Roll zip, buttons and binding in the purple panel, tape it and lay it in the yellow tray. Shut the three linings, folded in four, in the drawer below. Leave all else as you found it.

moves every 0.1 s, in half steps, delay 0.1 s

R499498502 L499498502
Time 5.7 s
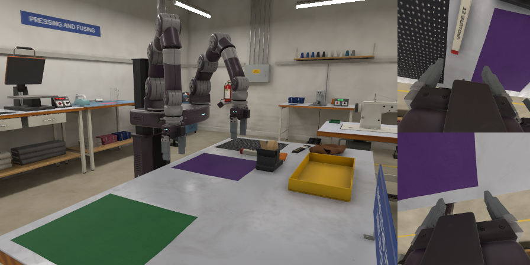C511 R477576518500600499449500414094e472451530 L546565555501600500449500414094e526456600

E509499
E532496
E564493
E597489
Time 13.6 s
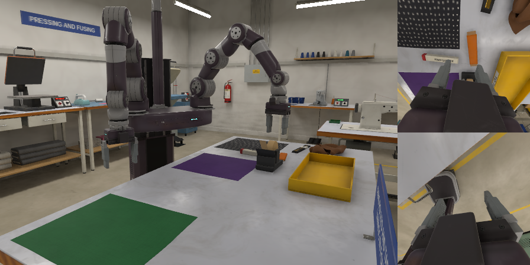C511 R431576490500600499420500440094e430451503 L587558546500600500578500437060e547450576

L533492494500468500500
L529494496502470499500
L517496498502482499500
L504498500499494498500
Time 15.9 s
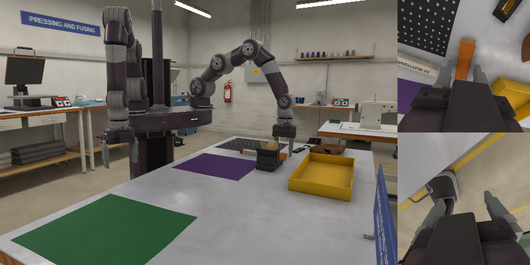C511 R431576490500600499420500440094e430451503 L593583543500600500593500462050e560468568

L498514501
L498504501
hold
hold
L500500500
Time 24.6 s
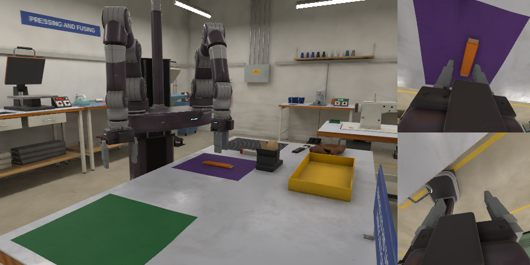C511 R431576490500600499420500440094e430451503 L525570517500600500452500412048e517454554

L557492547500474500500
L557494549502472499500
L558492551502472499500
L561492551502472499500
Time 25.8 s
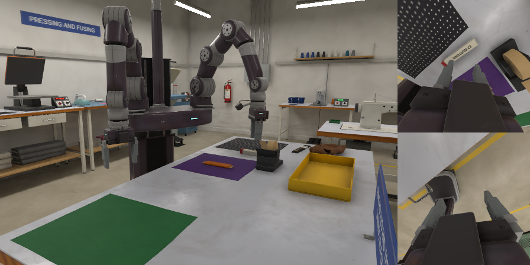C511 R431576490500600499420500440094e430451503 L566565549499600499514499401048e540447574

L577504543502470499500
L576506541502468499500
L576506541501470497500
L575506539501470497500
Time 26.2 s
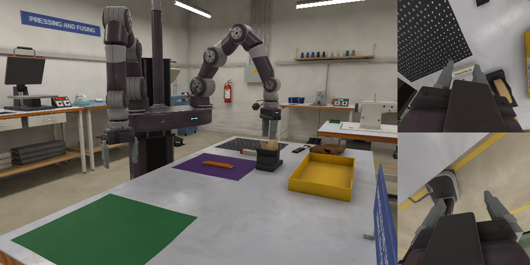C511 R431576490500600499420500440094e430451503 L583566558499600500537500407048e549451580

L574506538502470499500
L572504537502472499500
L571504535501474497500
L568506534499474498500
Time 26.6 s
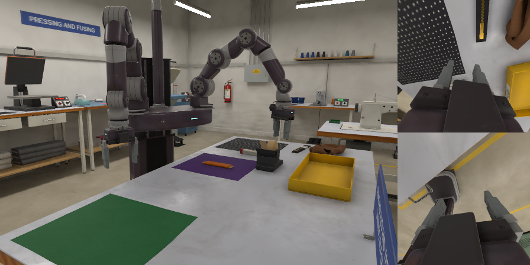C511 R431576490500600499420500440094e430451503 L599567566499600500556500417048e558456584

L567506532499474498500
L564504532502474499500
L562504533502476499500
L562508531501486497500
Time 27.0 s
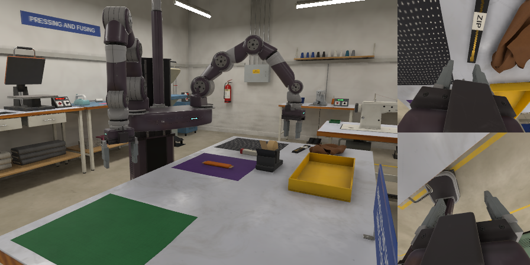C511 R431576490500600499420500440094e430451503 L614568573499600500572500430048e566462588

L558512528
L543528522
L526540515
L513528507
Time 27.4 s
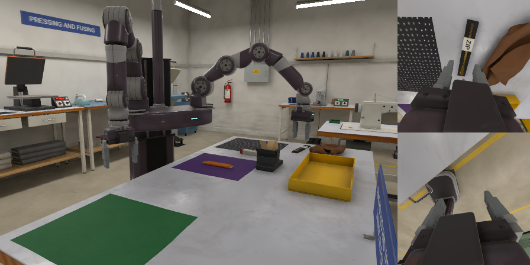C511 R431576490500600499420500440094e430451503 L626572579500600500576500435048e573470592

hold
hold
hold
hold
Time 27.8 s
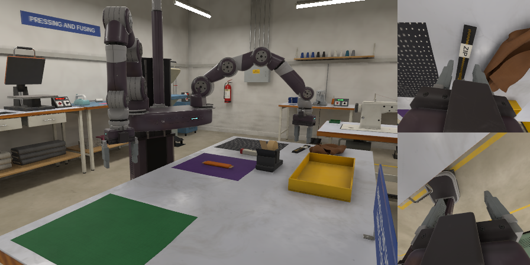C511 R431576490500600499420500439094e430451503 L628576580500600500576500435048e575474592

hold
L497498499
hold
L497498499
hold
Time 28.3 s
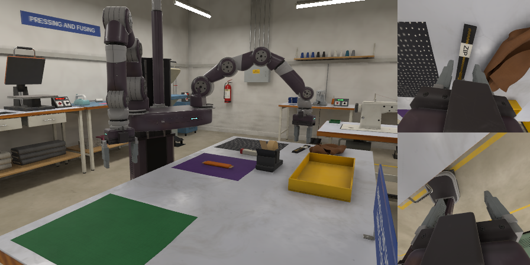C511 R431576490500600499420500439094e430451503 L627576580500600500576500435048e574474592

hold
L498510501
L496522502
L496526502
L497524504
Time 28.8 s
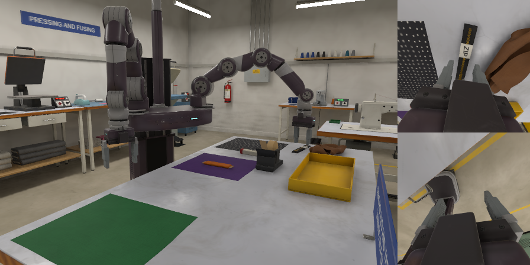C511 R431576490500600499420500440094e430451503 L627578580500600500576500435048e575475591

L497526504
L498524501
L498514501
L498502501
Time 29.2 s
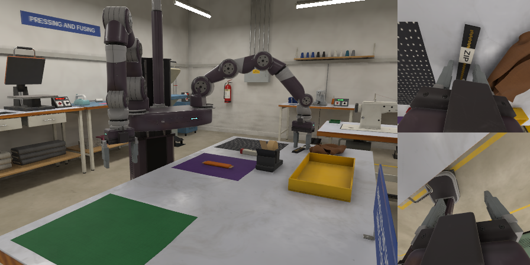C511 R431576490500600499420500440094e430451503 L627584580500600500576500435048e577479591

hold
L498496501500500500497
hold
L498498501500500500497
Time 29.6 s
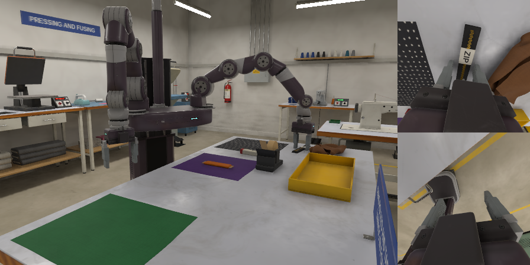C511 R431576490500600499420500439094e430451503 L627585580500600500576500435045e577480591

hold
L498498501500500500497
hold
L498498501500500500497
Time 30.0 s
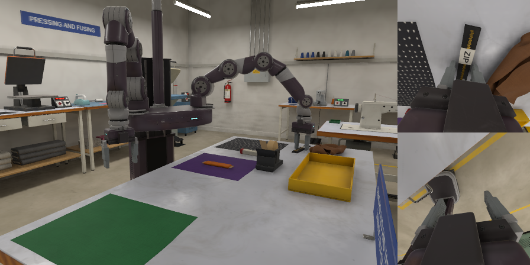C511 R431576490500600499420500439094e430451503 L627585580500600500576500435039e577480591

hold
L498498501500500500497
hold
L498496501499500498497
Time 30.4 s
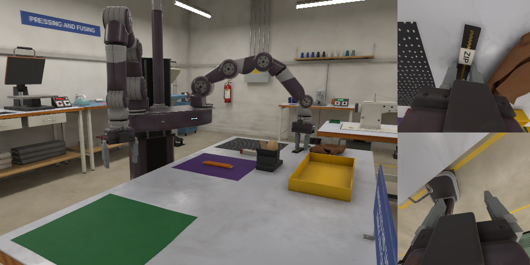C511 R431576490500600499420500439094e430451503 L627585580500600500576500435033e577480591

hold
L498498501500500500497
hold
L498498501500500500497
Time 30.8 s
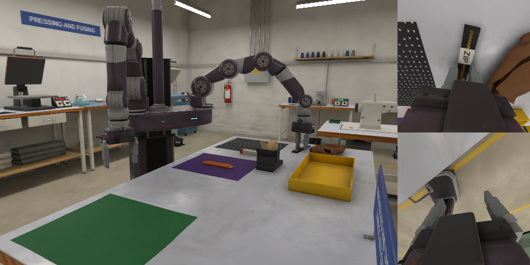C511 R431576490500600499420500439094e430451503 L627585580500600500576500435028e577479591

hold
hold
L498498501500500500497
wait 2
L497472499
L496444500
L491432500
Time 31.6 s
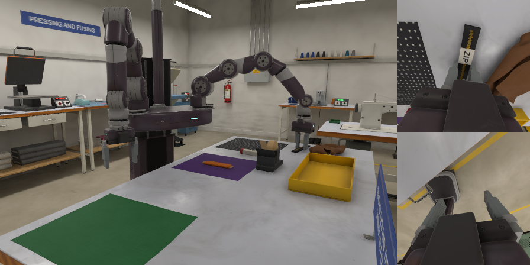C511 R431576490500600499420499440094e430451503 L627583580500600500576500435028e576478591

L483434498
L466446491500508500500
L450462483500518500500
L439476478498524501500
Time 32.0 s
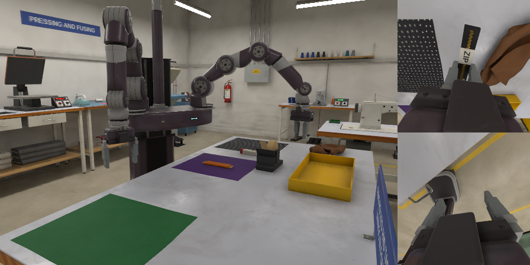C511 R431576490500600499420500439094e430451503 L623569579501600500574500433028e571467592

L431488476499526503500
L428496475501526502500
L426496476500528500500
L423496475500528500500
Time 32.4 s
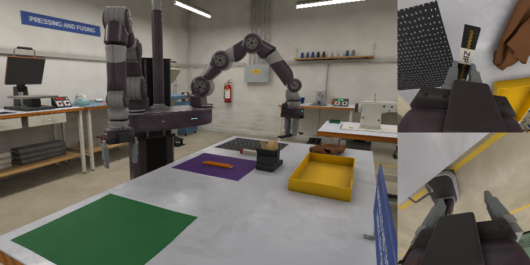C511 R431576490500600499420500440094e430451503 L610566574500600500561500420028e563459589

L422496473501528502500
L420496472499530503500
L419496471499530503500
L417496472501530502500
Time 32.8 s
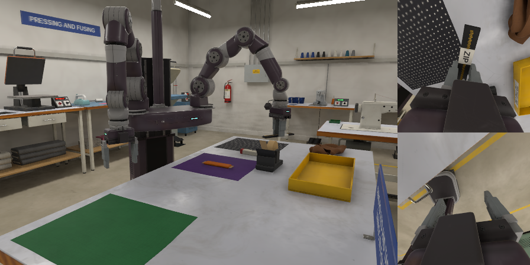C511 R431576490500600499420500440094e430451503 L593565568501600500542500409028e554452585

L417496472500530500500
L417496472498532501500
L418496469499532503500
L420498463499530503500
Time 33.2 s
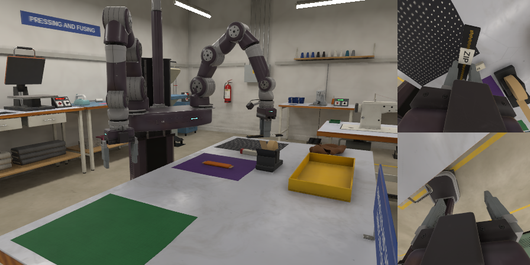C511 R431576490500600499420500440094e430451503 L575565561501600500520500402028e544447581

L423498457498532501500
L428500450500532500500
L434502444501530502500
L438502442499530503500
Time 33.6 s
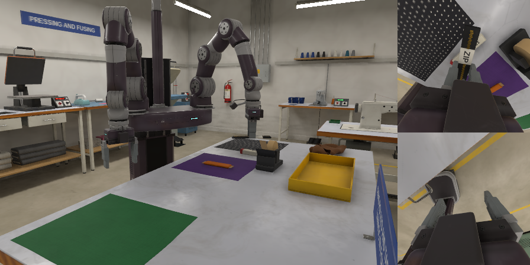C511 R431576490500600499420500440094e430451503 L559565552501600500496500400028e535445576

L440502441499530503500
L441504441498530501500
L444504441498530501500
L443502444499530503500
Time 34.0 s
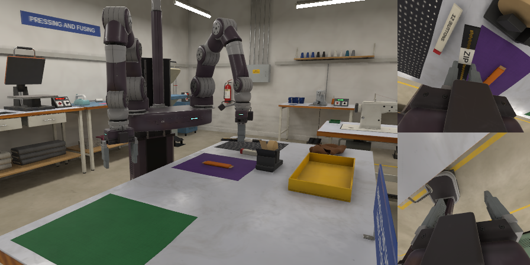C511 R431576490500600499420500439094e430451503 L546565539501600501474501403028e528447568

L446502445499528503500
L447502447498526501500
L448502448498522501500
L451502449498514501500
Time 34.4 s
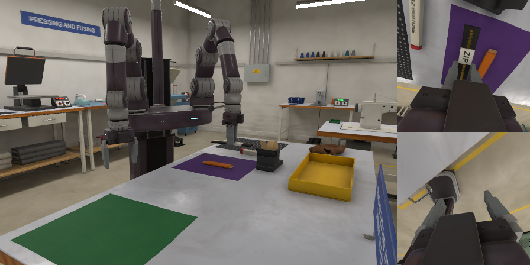C511 R431576490500600499420500439094e430451503 L534566526501600501455501411028e521449561

L451506451
L456518455
L464532462
L479548477
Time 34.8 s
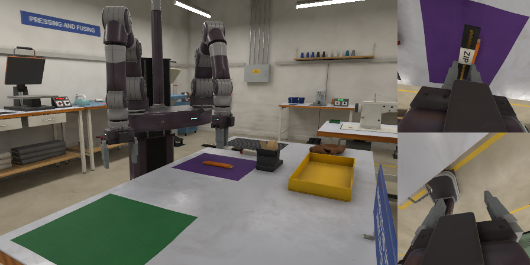C511 R431576490500600499420500439094e430451503 L523568516501600501449501414028e515453555

L491556491
L498542501
L501524502
L501514502
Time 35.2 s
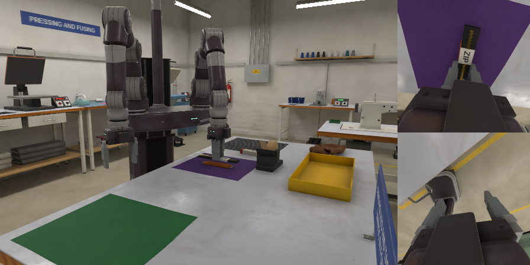C511 R431576490500600499420500439094e430451503 L520578513500600501449501414028e515460548

L499512503
hold
L501502502
hold
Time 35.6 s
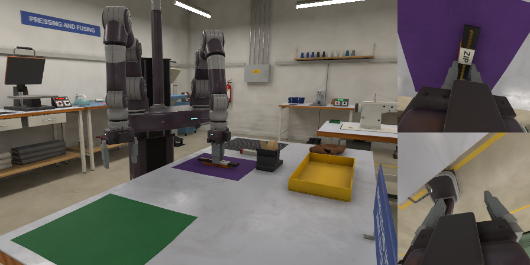C511 R431576490500600499420500440094e430451503 L520581513500600500449500414028e515462546

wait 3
L500498504
hold
L502498504
hold
hold
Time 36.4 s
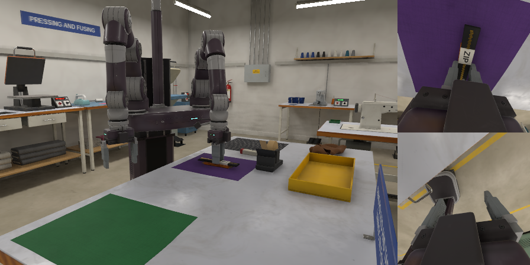C511 R431576490500600499420500439094e430451503 L520581513500600500449500414028e515462546

hold
L499498503500500500516
hold
hold
hold
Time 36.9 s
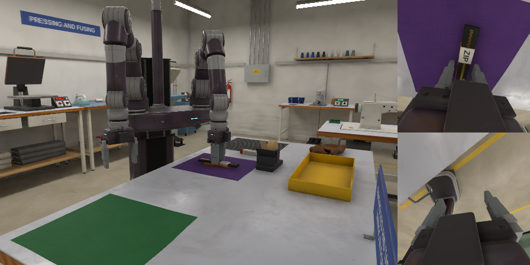C511 R431576490500600499420500439094e430451503 L520581513500600500449500414044e515462546

L501500502
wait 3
L500470504
L503444505
L513440516
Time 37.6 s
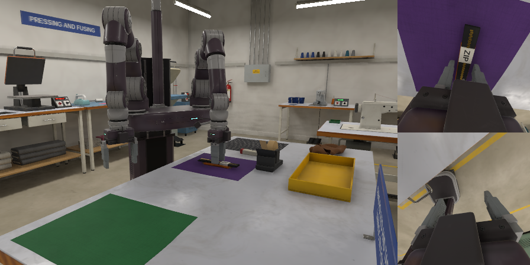C511 R431576490500600500420500439094e430451503 L520579513500600500449500414044e515461548

L525450525
L540466538500502500500
L550482548
L557494556500504500500
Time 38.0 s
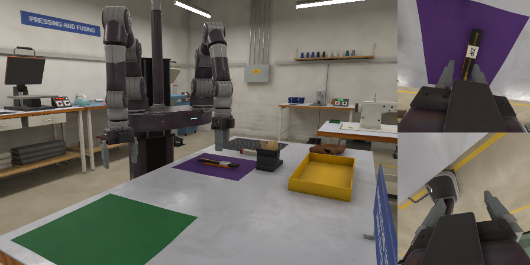C511 R431576490500600499420500440094e430451503 L526569518500600500449500414044e517452556

L559498557500504500500
L562496558500504500500
L563496559502506499500
L562498562502506499500
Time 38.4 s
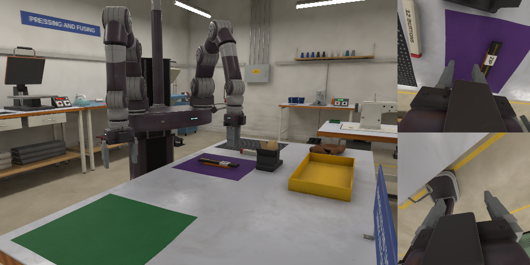C511 R431576490500600500420500440094e430451503 L539568529499600499447499415044e525450562

L563498559
L563498559502504499500
L560500559501506497500
L556508554
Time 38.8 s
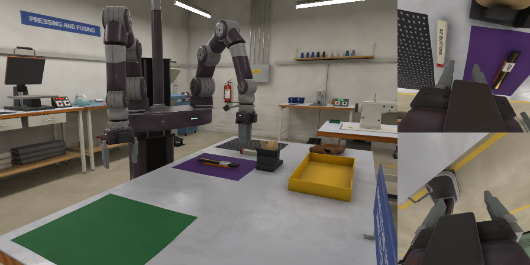C511 R431576490500600499420500440094e430451503 L552567542499600500444499417044e533448570

L549520549502502499500
L537538535
L521554518
L509562509
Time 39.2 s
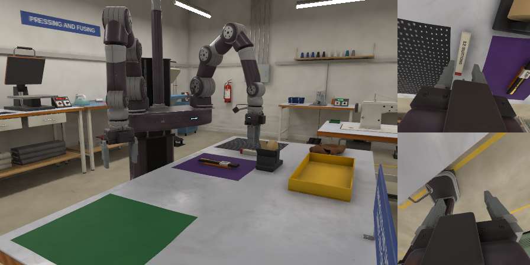C511 R431576490500600499420500440094e430451503 L563572552499600500442500419044e541451573

L503560505
L499536503
L498510501
hold
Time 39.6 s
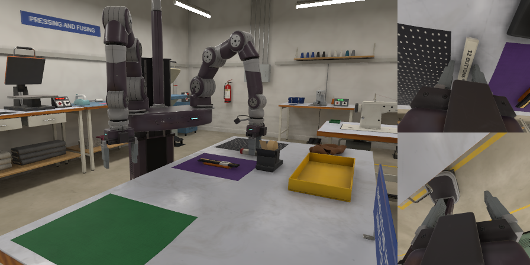C511 R431576490500600499420500439094e430451503 L564584552499600500442500419044e547460568

hold
hold
hold
L499500503500500500497
hold
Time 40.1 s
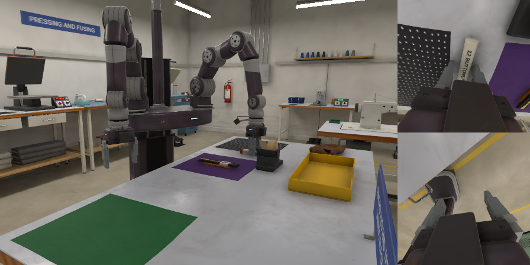C511 R431576490500600499420500439094e430451503 L564584552500600500442500419044e547460568

L499498503500500500497
hold
L500498500500500500497
hold
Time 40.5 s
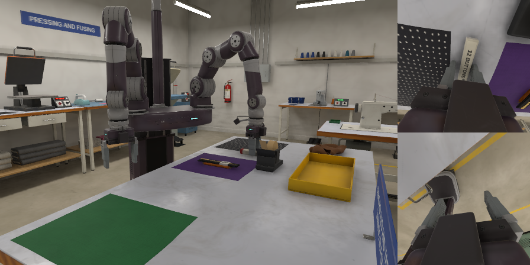C511 R431576490500600499420500439094e430451503 L564584553500600500442500419038e547460568

L499500503498500501497
hold
L499498503499500498497
hold
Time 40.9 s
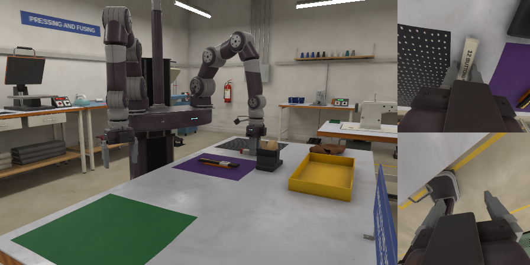C511 R431576490500600499420500439094e430451503 L564584553499600500442499419032e547460569

L498498501500500500497
hold
L501498502500500500497
hold
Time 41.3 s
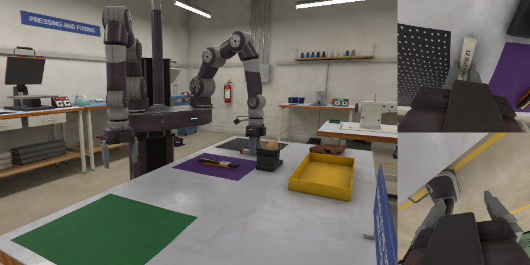C511 R431576490500600499420500440094e430451503 L564584553500600500442500419026e547460568

L499500503500500500497
L498500501
L498500501500500500497
hold
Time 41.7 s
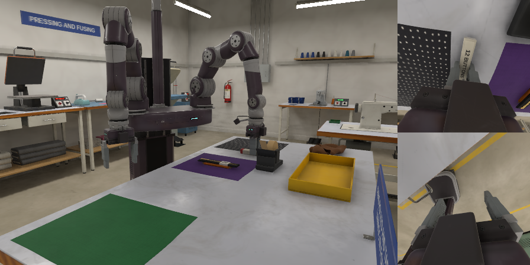C511 R431576490500600499420500440094e430451503 L564584553500600500442500419022e547460568

hold
hold
L499472503500500500497
L498446501
L494436497
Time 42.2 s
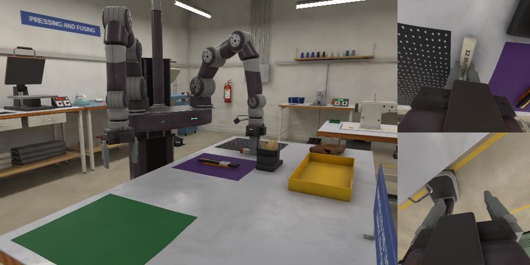C511 R431576490500600499420500439094e430451503 L564582553500600500442500419021e546458569

L486438491
L473450478500498500500
L458468463500496500500
L449482455
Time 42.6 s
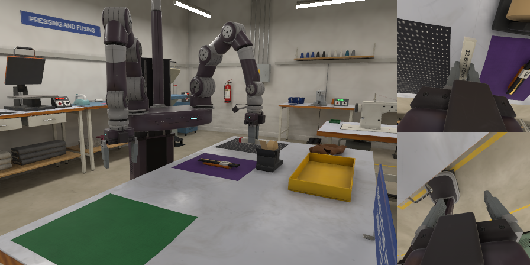C511 R431576490500600499420500440094e430451503 L561569550500600500442500418021e538449573

L444492450499496503500
L441496448499496503500
L438498447498496501500
L437498445498496501500
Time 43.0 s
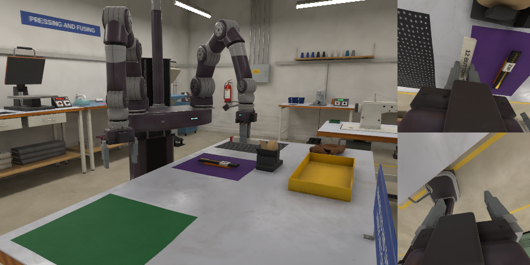C511 R431576490500600499420500440094e430451503 L549566539500600500445500417021e530448568

L440498446
L440498446498496501500
L441498448
L443498449498498501500
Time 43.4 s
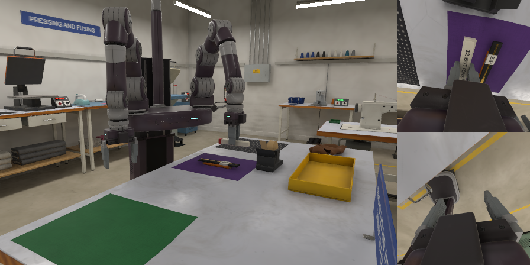C511 R431576490500600499420500439094e430451503 L536566527501600500447500415021e522449562

L445502452501496502500
L451510458
L458522463
L474540477
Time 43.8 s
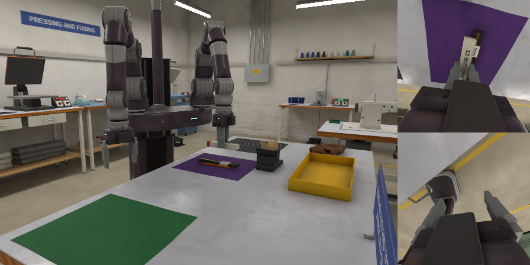C511 R431576490500600499420500439094e430451503 L524567516500600501449501414021e516452556

L491552491
L499542498
L499524503
L499512503
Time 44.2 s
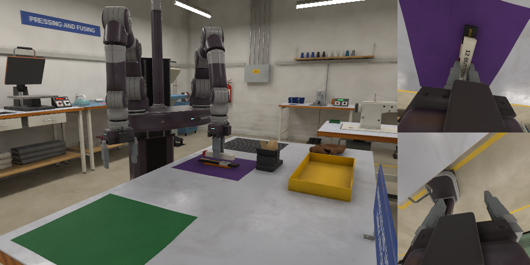C511 R431576490500600499420500439094e430451503 L520576513500600501449501414021e515459549

L500510504
L501506502
L501502502497500499500
hold
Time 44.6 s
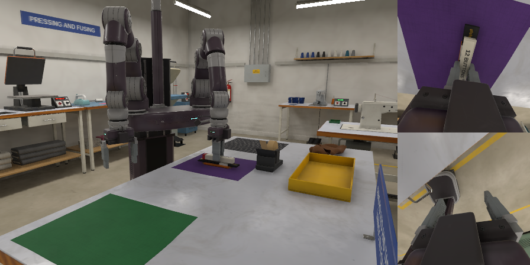C511 R431576490500600499420500440094e430451503 L520579513500600501449500414021e515461548

hold
L501498502500500500515
L501498502
hold
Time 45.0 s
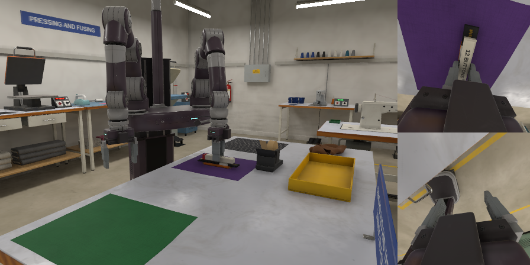C511 R431576490500600499420500439094e430451503 L520579513500600500449500414037e515461548

hold
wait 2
R521496505500496500460 L500482504
R542494507500492500460 L499464503
R550492510500490500460 L502458499
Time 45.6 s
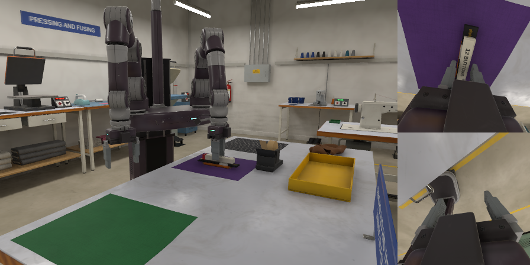C511 R434576490500600500422500438080e432450504 L520576513500600500449500414036e515460549

R552492509500490500471 L503460494503500501500
R554492508500490500500 L506468481
R556492507502490499500 L507476467
R558492508501490497500 L509486457
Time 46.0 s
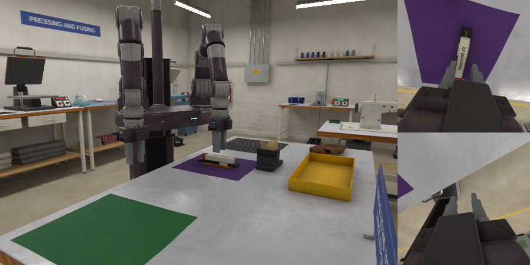C511 R445575491500600500426500432036e440449506 L521568509500600501449501414036e514456552

R562492510501490497500 L511494453
R565490511502488499500 L510498451
R565490511502488499500 L512500451
R564492514499488498500 L512500451499500498500
